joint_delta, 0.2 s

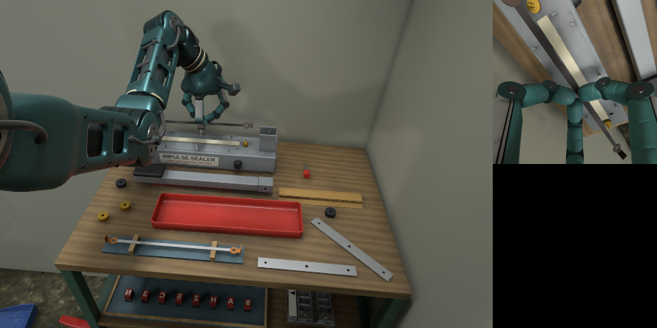R joints 6 48 68 -34 -91 -130, 636 -120 113, 1 -1 -100, -43 90 -1, 4, tips 0 -9 135, 12 7 138, -7 4 135. Torso joints 652. Base. Camera -88 -204 574, 78 -3 -63, 0 -100 4

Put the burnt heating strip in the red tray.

R518469586508462454496t500501500i494496495m502499498 B500500500
